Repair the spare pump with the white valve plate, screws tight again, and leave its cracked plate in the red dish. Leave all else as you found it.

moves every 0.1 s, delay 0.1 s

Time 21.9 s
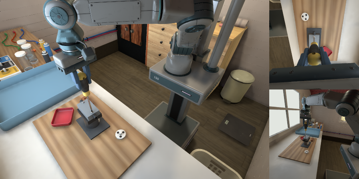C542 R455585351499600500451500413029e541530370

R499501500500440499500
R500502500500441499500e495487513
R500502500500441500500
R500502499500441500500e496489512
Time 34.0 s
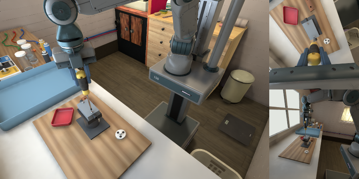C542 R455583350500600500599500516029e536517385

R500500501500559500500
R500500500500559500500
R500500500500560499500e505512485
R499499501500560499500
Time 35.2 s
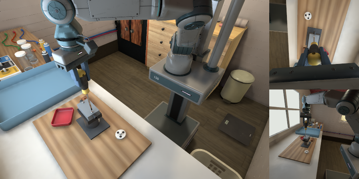C542 R455583351500600500430500429029e541532368

R500499501500560499500
R500500500500560500500e500516488
R500500500500560500500
R501501500500559500500e500517489
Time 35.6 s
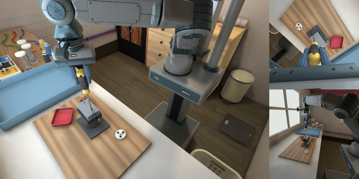C542 R455582351500600500400500504029e541538363

R501500500500559500500
R500499500500560500500
R500499499500558500500e497513493
R500500500500550499500
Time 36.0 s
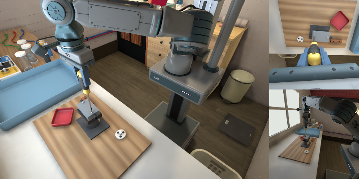C542 R455582351500600500436500577029e541543360

R500500500500539499500
R500500501500523500500
R500500501
R500500500500502500500
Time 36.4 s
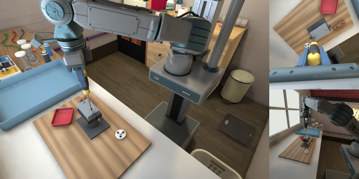C542 R455583351500600500478500597029e540546359

hold
hold
R500503500
R500505500e501506497
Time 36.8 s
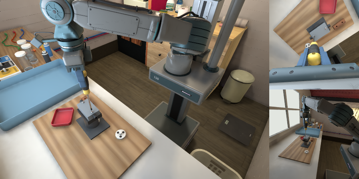C542 R455583350500600500478500598029e540546359

R500507500
R500506500500498500500
R500503500500487500500
R500502500500473500500
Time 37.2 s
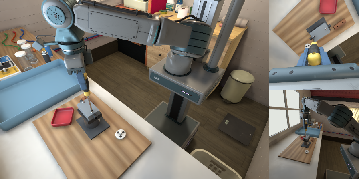C542 R455585350500600500476500597029e540547359

R500502500500459500500e503492504
R500502500500450500500
R500502500500445500500e502488506
R500502500500443500500
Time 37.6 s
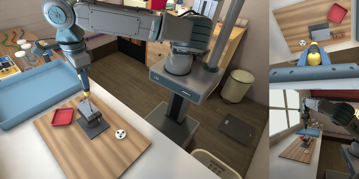C542 R455585351500600500426500568029e541542361

R500502500500443500500e501487507
R500502500500443500500
R499502500500443499500e499487509
R499502500500443499500
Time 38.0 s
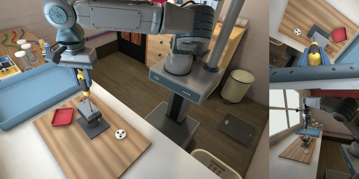C542 R455585351499600500400499495029e542537364

R499502500500443499500e499487510
R500502500500443500500
R500502500500444500500
R500502500500444499500e497488511
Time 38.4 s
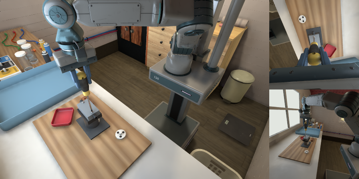C542 R455585351499600500433500426029e541531369

R499502500500443499500
R500502500500443499500
R500502500500443500500e496488512
R500502500500444500500
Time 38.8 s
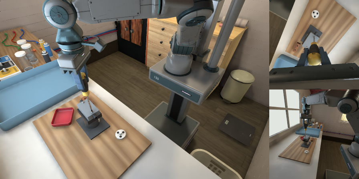C542 R455585350500600500505500400029e540526374

R500503499500444500500
R500503500500443500500e495489513
R500503500500443500500
R500503500500443500500
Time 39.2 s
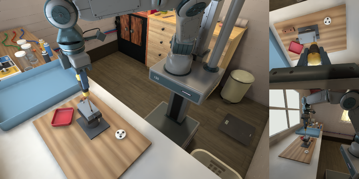C542 R455585350500600500574500433029e538521379

R500503500501443500500
R500503500500444500500e494492511
R500503500500444500500
R500503500500443500500
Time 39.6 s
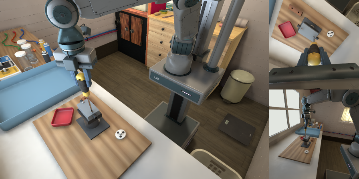C542 R455585350500600500600500505029e536517384

R500503500500443500500
R500503501500443500500e494495511
R500503500500443500500
R500503500500444501500
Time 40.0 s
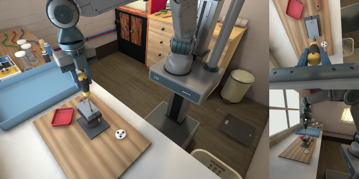C542 R455585350500600500566500575029e533515389

R500503501500444501500
R500503501500445500500e495495510
R500502501500452500500
R500502500500462500500
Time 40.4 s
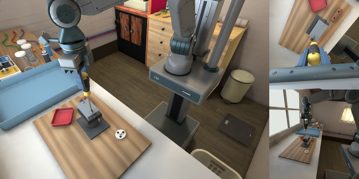C542 R455585351500600500496500600029e531512394

R500502500500478500500
R500502500500491500500
hold
hold
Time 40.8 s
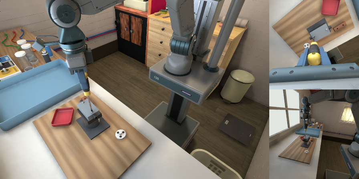C542 R455585351500600500470500595029e530512395

R500501500
R500498500
R500495500
R500493500500502500500
R500495500500514500500
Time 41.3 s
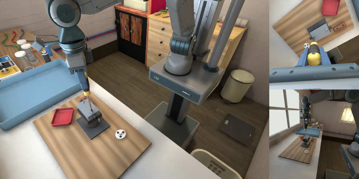C542 R455584351500600500470500595029e531512395

R500498500500528500500
R499499500500544500500e505504490
R499500500500554499500
R500500499500558499500
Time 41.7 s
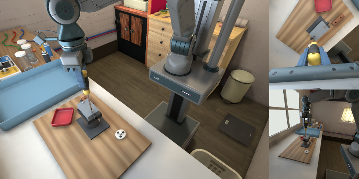C542 R455583351500600500515500599029e532513392

R500500499500559500500e507506487
R499500500500559500500
R500500500500559500500
R499500500500560499500e506508486
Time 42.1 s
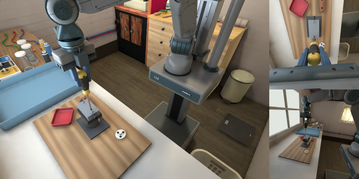C542 R455583350500600500583500556029e535515388

R500500500500560499500
R500500499500559499500
R499500501501559500500e506510485
R499499501500560500500
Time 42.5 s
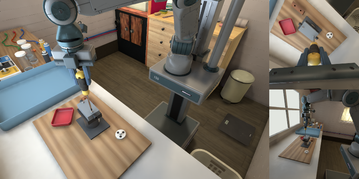C542 R455583350500600500597500476029e537519382

R500500500500560500500e506512484
R500500501500560499500
R500500501500559499500
R500499501500559499500e504513486
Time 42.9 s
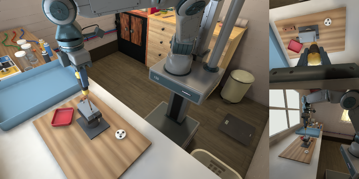C542 R455583350500600500547500412029e539523376

R500499501500560500500
R501500500500560500500
R500500500500560500500e503514487
R500500501500559499500
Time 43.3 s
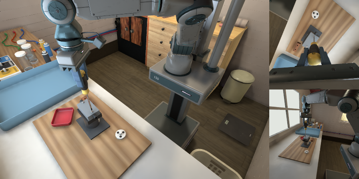C542 R455582351500600500466500406029e541529370

R500500500500559499500e501516487
R501500501500560500500
R501500501501560500500
R501499500500560500500e500516488
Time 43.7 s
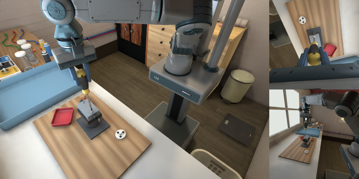C542 R455582351500600500407500462029e541535366

R500499500500559500500
R500500500500559499500
R500500500500560499500e497515492
R499500500500560500500
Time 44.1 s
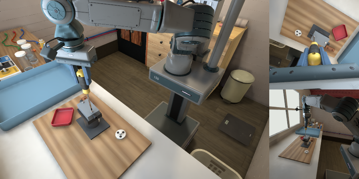C542 R455582351500600500410500543029e541541362

R500501500500558500500
R500500500500550500500e498512494
R500500501500540500500
R500500500501523500500
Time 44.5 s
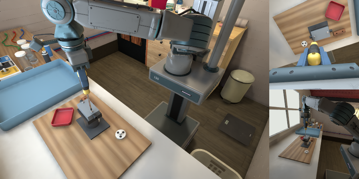C542 R455582351500600500464500593029e540546359

hold
R500499500500501500500
hold
R500500500
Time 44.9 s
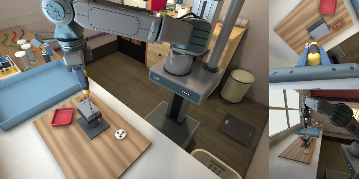C542 R455582350500600500477500597029e540546359

R500503501
R500505501
R500507501
R500506500500498500500
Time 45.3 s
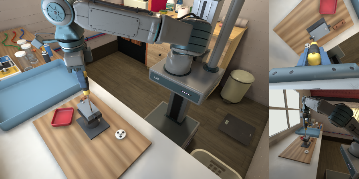C542 R455584351500600500477500597029e540547359

R500504500500487500500
R500502501500472500500e501497501
R500502501500456500500
R500502500500446500500
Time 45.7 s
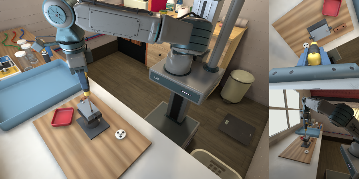C542 R455584351500600499453500588029e541545359

R500502500500441500500e501487507
R500502500500440500500
R500502500500440500500e500487508
R500502500500440500500
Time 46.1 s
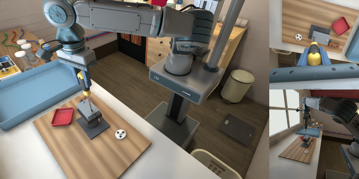C542 R455584351499600500404500527029e542539363

R499502500500440500500e499486509
R499502500500439499500
R499502500500439499500
R500502499500440500500e498486511
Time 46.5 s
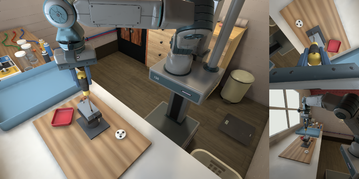C542 R455584351500600500416500446029e541533367

R500502500500440500500
R500502499500440500500
R500502500500440500500e496487513
R500502500500440500500
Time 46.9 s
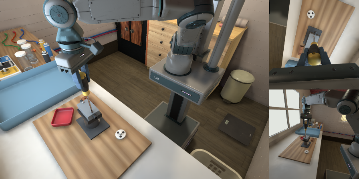C542 R455584351499600500483500401029e541527372

R500502500500439500500
R500503500500439500500e495488513
R500503500500440500500
R500503499501440500500
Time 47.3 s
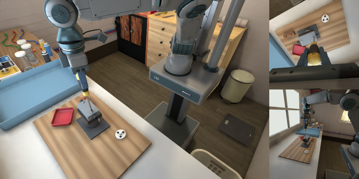C542 R455585351500600499562500421029e539522378

R500503500501440500500e494490513
R500503500500440500500
R500503501500440500500
R500503500501440500500e494493513
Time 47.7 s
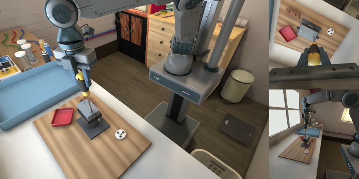C542 R455585350500600500600500493029e536517384

R500503501500440500500
R500503501500440500500
R501503501500439501500e494493512
R500503500501439500500
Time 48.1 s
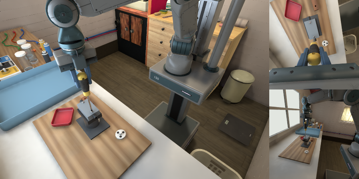C542 R455585351500600499572500569029e534514389

R500503500501440501500
R500503501500442500500e494496511
R500502501500449500500
R500502501500460500500
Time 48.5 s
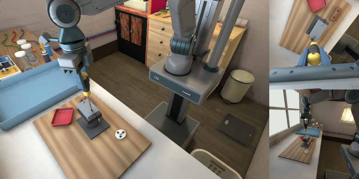C542 R455585351500600499499501600029e531513393

R500502500500476500500
hold
hold
hold
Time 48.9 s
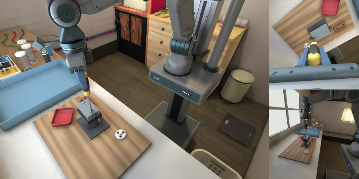C542 R455585351500600500470500596029e531512395

R500501500
R500499500
R500495500
R500493500500502500500
R500494500500514500500
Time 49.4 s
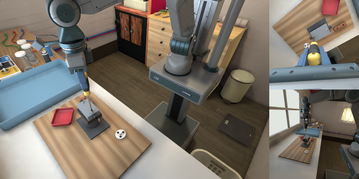C542 R455584351500600500471500596029e531512395

R500498499500529500500
R500500499500544500500e505504489
R499500500500553499500
R500500500500558499500
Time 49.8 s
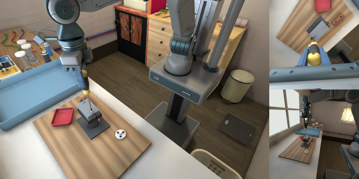C542 R455583351500600500516500599029e532513392

R499500500500559500500e506506487
R500500500500559500500
R500500499501559499500
R499499500500560499500e505508485
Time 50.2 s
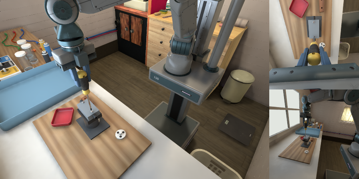C542 R455583350500600500583500555029e535516387

R499500500500560499500
R500500500500560500500
R500500501501559500500e506510486
R500500501500559499500
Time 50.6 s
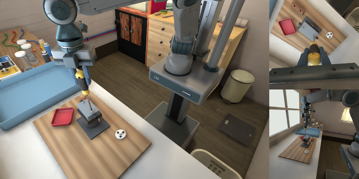C542 R455583350500600500597500475029e537519382

R500500500500559499500e505512485
R500500501500560499500
R499499500500560500500
R500499500500560500500e504513485
